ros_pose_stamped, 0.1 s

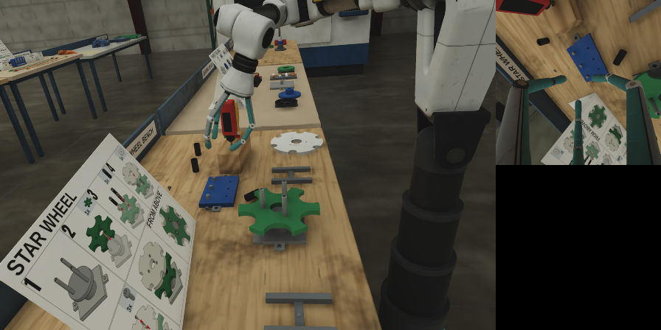R 509 -118 165, 40 5 -92, -52 84 -18, 62, tips 0 -35 199, 32 19 199, -34 20 200. Base. Camera 265 684 515, 19 -87 -45, -98 -16 -9
pose: {position: {x: 0.5091, y: -0.1183, z: 0.1654}, orientation: {x: -0.285, y: 0.936, z: -0.034, w: 0.203}}
gripper: {position: 0.0618}
thumb: {thumb_x: 0.0000, thumb_y: -0.0347, thumb_z: 0.1990}
index: {index_x: 0.0325, index_y: 0.0190, index_z: 0.1992}
middle: {middle_x: -0.0344, middle_y: 0.0197, middle_z: 0.1995}
base: {forward: 0.0000, left: 0.0000, turn_left: 0.000}

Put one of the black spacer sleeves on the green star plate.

pose: {position: {x: 0.5666, y: -0.1699, z: 0.1532}, orientation: {x: -0.197, y: 0.961, z: -0.090, w: 0.171}}
gripper: {position: 0.0448}
thumb: {thumb_x: 0.0000, thumb_y: -0.0286, thumb_z: 0.1990}
index: {index_x: 0.0255, index_y: 0.0148, index_z: 0.1991}
middle: {middle_x: -0.0249, middle_y: 0.0142, middle_z: 0.1995}
base: {forward: 0.0000, left: -0.0002, turn_left: 0.000}
